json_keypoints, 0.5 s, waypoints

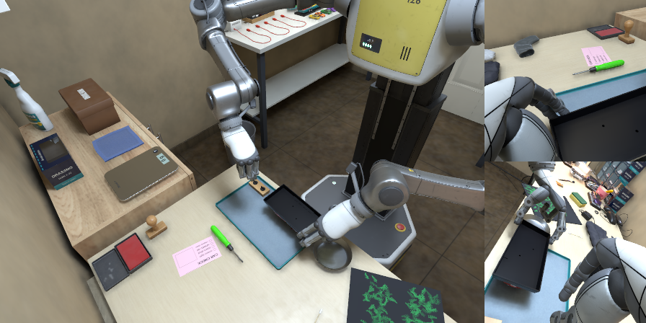R 572 -86 149, 1 0 -100, 26 97 0, 6, tips 16 35 134, 17 66 135, 7 47 81, -11 43 72. L 521 127 60, -4 -46 -89, -100 -1 4, 82, tips 11 -2 134, 26 -101 136, 7 -101 135, -11 -47 60. Base. Camera 919 392 777, -40 -59 -70, -77 63 -8
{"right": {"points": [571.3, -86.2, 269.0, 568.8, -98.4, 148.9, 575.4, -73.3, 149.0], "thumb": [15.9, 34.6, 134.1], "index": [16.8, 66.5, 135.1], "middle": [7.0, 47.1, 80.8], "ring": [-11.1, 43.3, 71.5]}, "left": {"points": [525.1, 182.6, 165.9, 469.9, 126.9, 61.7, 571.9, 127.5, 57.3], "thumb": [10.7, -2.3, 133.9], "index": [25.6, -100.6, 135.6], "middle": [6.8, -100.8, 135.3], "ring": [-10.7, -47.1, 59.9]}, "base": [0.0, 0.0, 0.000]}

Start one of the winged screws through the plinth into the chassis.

{"right": {"points": [568.9, -88.1, 265.1, 567.0, -100.7, 145.0, 572.2, -74.8, 145.1], "thumb": [15.7, 34.4, 134.1], "index": [16.7, 66.9, 135.2], "middle": [6.9, 46.3, 80.3], "ring": [-11.1, 43.9, 71.1]}, "left": {"points": [525.0, 182.7, 165.6, 477.2, 127.1, 61.1, 564.3, 127.5, 57.3], "thumb": [9.7, -33.3, 131.9], "index": [25.6, -84.6, 136.6], "middle": [6.9, -85.0, 134.3], "ring": [-10.6, -46.5, 60.3]}, "base": [0.1, 0.0, 0.000]}
